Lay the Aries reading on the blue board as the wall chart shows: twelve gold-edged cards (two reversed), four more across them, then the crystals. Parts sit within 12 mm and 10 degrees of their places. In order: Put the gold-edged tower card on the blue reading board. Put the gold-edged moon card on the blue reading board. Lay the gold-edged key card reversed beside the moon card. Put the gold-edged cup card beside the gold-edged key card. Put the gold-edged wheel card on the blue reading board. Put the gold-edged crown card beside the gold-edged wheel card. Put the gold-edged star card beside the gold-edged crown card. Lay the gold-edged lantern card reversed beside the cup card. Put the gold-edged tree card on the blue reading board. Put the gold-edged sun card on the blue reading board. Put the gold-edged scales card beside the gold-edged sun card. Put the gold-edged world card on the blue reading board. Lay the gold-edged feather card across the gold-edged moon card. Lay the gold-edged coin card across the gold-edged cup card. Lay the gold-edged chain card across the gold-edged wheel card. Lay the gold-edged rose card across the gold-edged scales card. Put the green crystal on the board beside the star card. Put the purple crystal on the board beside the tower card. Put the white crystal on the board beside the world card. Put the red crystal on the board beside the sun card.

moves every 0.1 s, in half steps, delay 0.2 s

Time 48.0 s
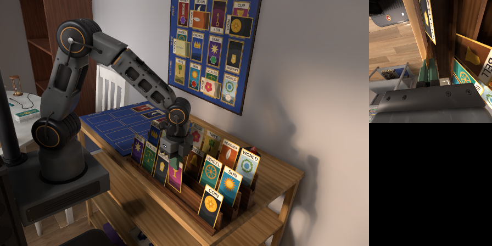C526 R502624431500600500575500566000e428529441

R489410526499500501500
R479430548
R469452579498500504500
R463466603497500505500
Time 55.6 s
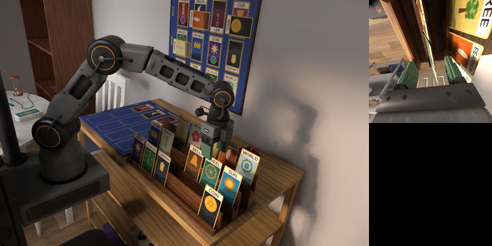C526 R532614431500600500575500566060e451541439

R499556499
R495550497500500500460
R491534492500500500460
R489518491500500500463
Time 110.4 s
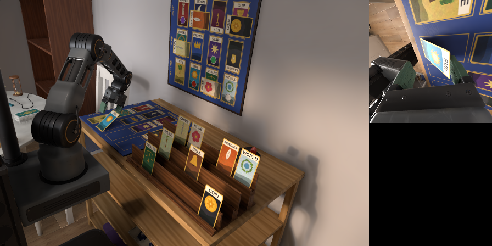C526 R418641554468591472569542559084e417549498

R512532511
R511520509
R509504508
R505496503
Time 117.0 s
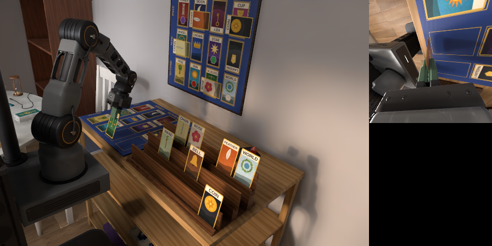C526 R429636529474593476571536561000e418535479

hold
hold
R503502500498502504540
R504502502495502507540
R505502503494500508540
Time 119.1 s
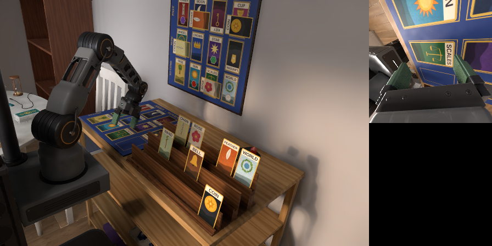C526 R438647537468591472569542559093e426546492

hold
R512486489501496499466
R525472477503490500500
R545458460503480500500
R560452447503472500500
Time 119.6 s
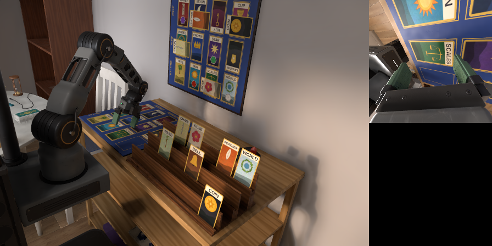C526 R440645535469591472568541561093e426544489

R575446433506462500500
R585442424508454500500
R589442420508446500500
R591440419510440502500
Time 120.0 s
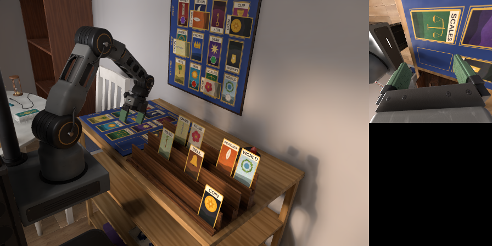C526 R453634524475592470552539576093e428538479

R591442419508436503500
R589442420510432505500
R586448423508432506500
R585454427508432506500
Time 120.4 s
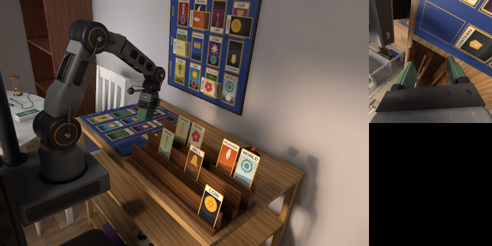C526 R471622507486594468515533593059e427533467

R582460429507432507500
R580464431505430509500
R579468429504430510500
R579472432504430510500
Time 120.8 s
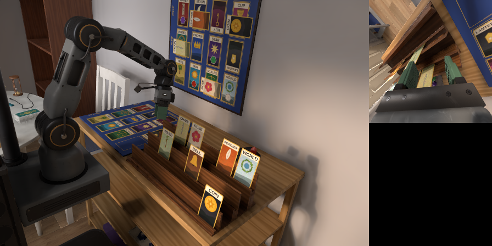C526 R489613492496595470467527591059e428531460

R577474433502432511500
R577478433501432513500
R579484432499432511500
R579488432498432510500
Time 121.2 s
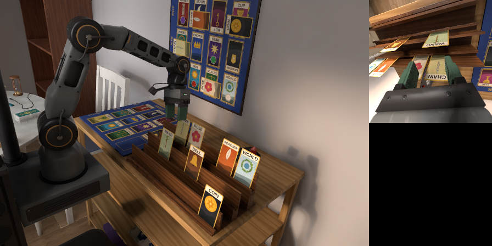C526 R504607478502596472426520564059e432532456

R579490429495432510500
R583490428494432511500
R586490425494430511500
R588490424492430509500
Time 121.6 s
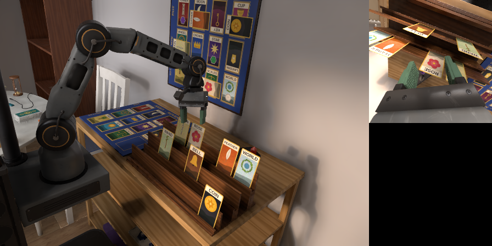C526 R521604463507596473403513522059e440535453

R591490419491432508500
R597490416490434507500
R597492416491440505500
R592492420491446502500
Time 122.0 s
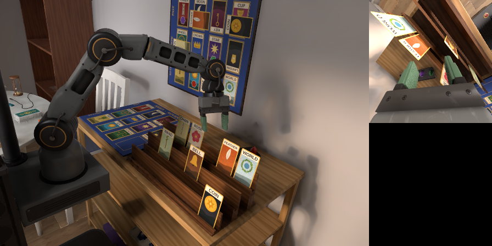C526 R539602447513595473404506473059e451541449

R579498432493458501500
R565504444494468500500
R552512459496478501500
R536516471497486500500
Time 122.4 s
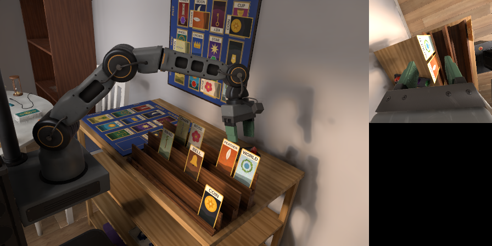C526 R556601431520594474419501441059e463551444

R519512485
hold
hold
hold
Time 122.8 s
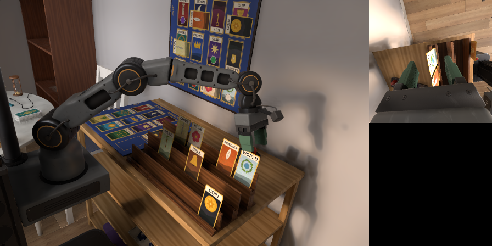C526 R563603426522594474424500435059e467556442

hold
R500526500500498500460
R500550500500498500460
R497560497500500500460
R495550497500502500460
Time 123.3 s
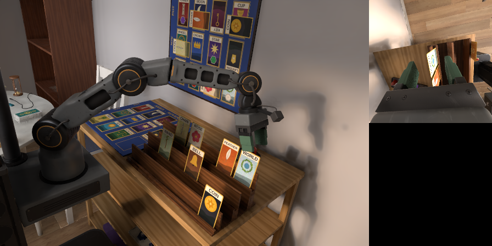C526 R563607426522594474425500434059e467556442

R492532494500500500460
R491518492500500500462
R492506494
R495502497
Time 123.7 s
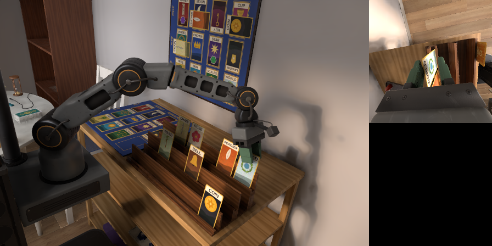C526 R562616425522594474425500434025e466556441

hold
hold
hold
hold
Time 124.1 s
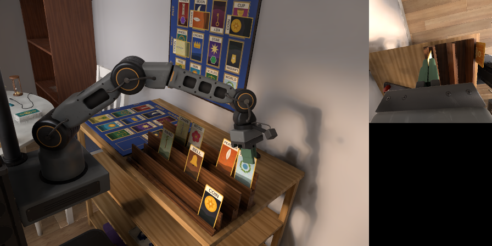C526 R561616424522594474424500434000e466555441

hold
R500478500
R499452499
R497424500
R493412501
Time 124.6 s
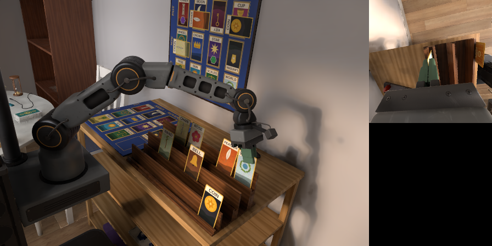C526 R561613424522594474424500434000e465554441

R481408503
R466416504
R447440507499500501500
R431466510497500503500
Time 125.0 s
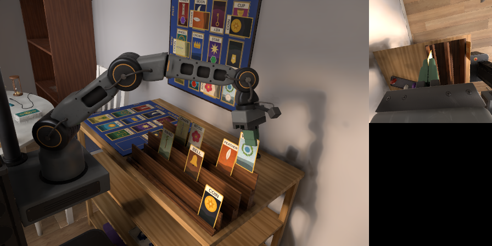C526 R558596424522594474424500434000e461549442

R411490515497500503500
R393504518497500505500
R380516525497500505500
R375524531495500507500
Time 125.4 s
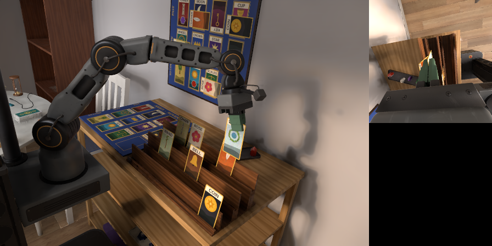C526 R542590427521594472425498434000e444536443

R373530538494500508500
R374534543494500508500
R377538548495502510500
R379538554494502511500
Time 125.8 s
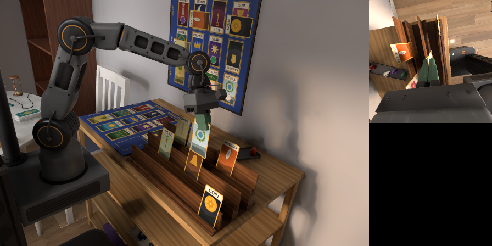C526 R517595434517593469425492434000e423528445

R385538560494500511500
R389540568492500509500
R394540576492500509500
R400542584492500512500
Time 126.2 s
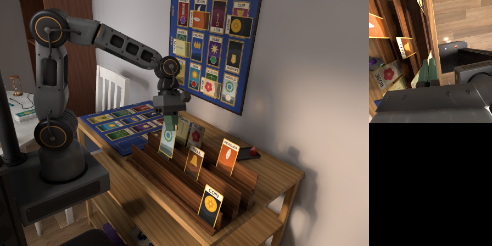C526 R492602445512593465426485435000e407526444

R406542590492502512500
R413542594494502511500
R421540603494500511500
R427542608494500511500
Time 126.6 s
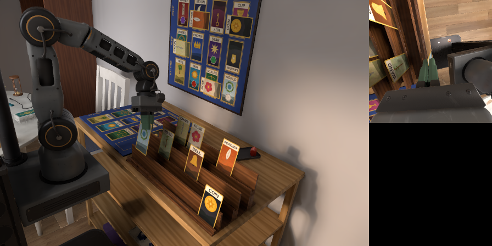C526 R471611462506591459427476437000e405526444

R436542614495502510500
R443542616497502508500
R453544612495500507500
R462546604497500505500
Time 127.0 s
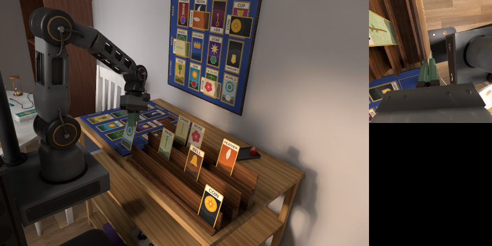C526 R457619484500589454428468438000e413527455

R474550582
R484552560500502503500
R491546538
R496536522501500501500
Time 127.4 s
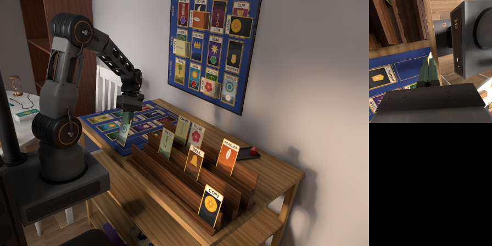C526 R450629503498588452429465439000e419532471

R498520510
hold
hold
hold
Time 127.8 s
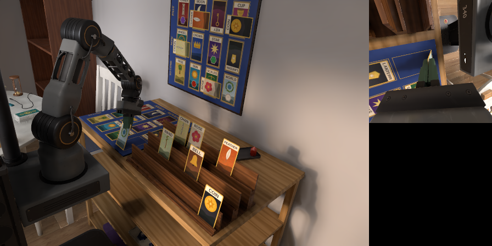C526 R449635507497588452429464439000e421534475

R501502501498500504540
R504502502497500505540
R505502503494500508540
R505502503494500508540
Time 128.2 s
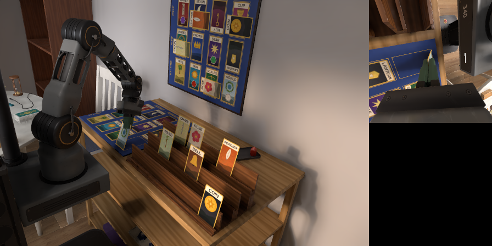C526 R449635507495587451430462440000e421535476

R508502506496500504540
R509502508499500501540
R513504512500500500540
R516510512500500500540
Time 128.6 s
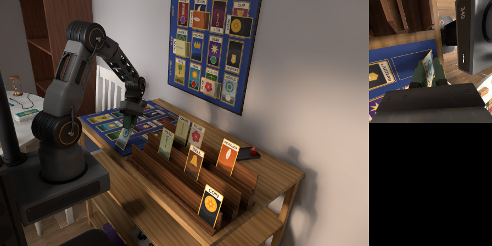C526 R450636508492585448432458441027e423536478

R518514514500500500540
R516516515500500500540
R516522515500500500540
R515526514
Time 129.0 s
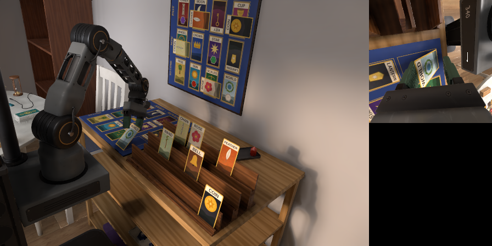C526 R454638511492585448432457441063e426539482

R515532511
R514532509
R511518509
R508502509
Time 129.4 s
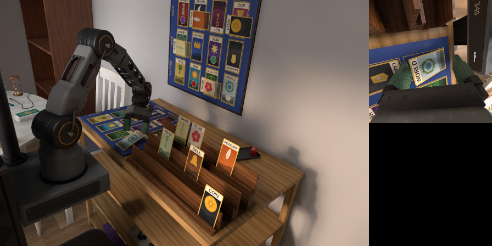C526 R457644513492585448432457441094e429543486

hold
hold
R501500499
hold
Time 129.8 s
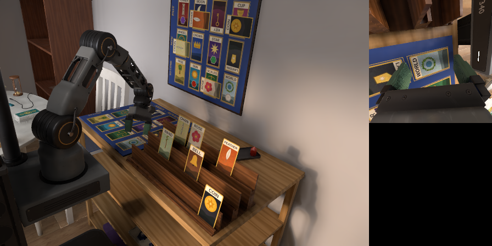C526 R458645515492585448432457441094e430544487

hold
hold
R505480490501500499466
R513460475
R524436457502500496500
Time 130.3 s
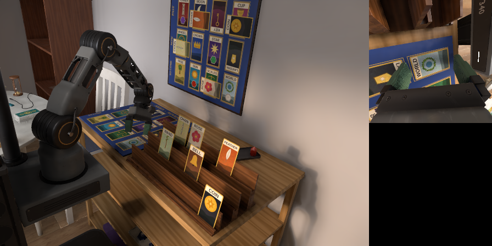C526 R458645514492585448432457441094e430544487

R532424442500500494500
R544414426502500493500
R556414412503498492500
R567418407503498489500
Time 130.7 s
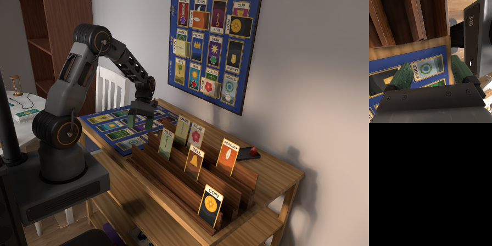C526 R463631505495586449430461440076e426535473

R576426405504498486500
R585438403502498485500
R593450403502498482500
R601462406504498480500
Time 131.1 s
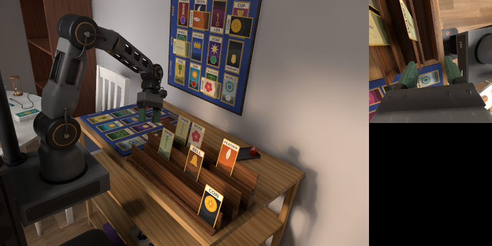C526 R478615486502588453428469438060e421529458

R608470411505498479500
R614476414507498481500
R619478420505498482500
R626478425504498480500
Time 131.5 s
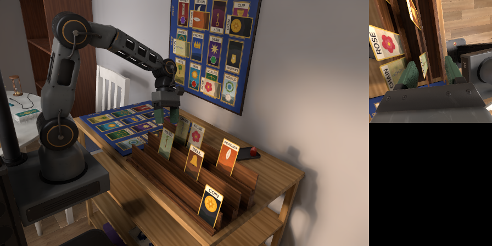C526 R499607467514589456425481436060e423528452

R628480431505498482500
R627480438504498483500
R623484446504498486500
R611490457503498489500
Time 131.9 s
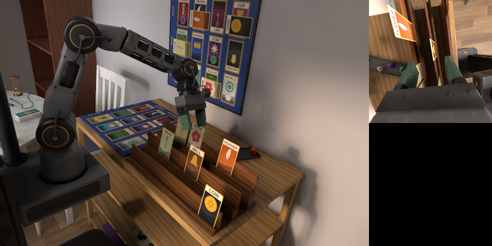C526 R524602451525588460424492435060e435532451

R594498464502498490500
R571508474
R550514484
R529512493500500497500
